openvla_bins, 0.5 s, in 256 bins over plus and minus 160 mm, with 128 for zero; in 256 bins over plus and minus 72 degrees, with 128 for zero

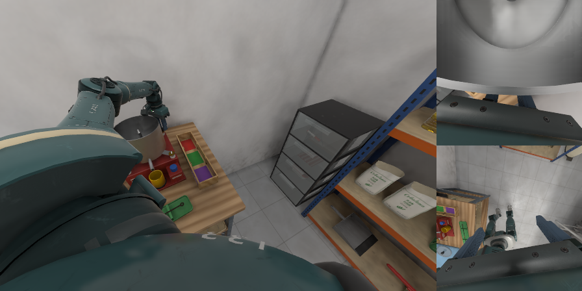R 365 -14 66, 0 73 68, 77 43 -46, 110. L -302 -100 785, 0 74 68, -88 -32 34, 31. Base. Head 39 43. Camera 1421, 0 -73 -68

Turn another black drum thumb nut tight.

128 128 128 128 128 128 255 127 141 115 128 128 128 72 128 128 128 128 128
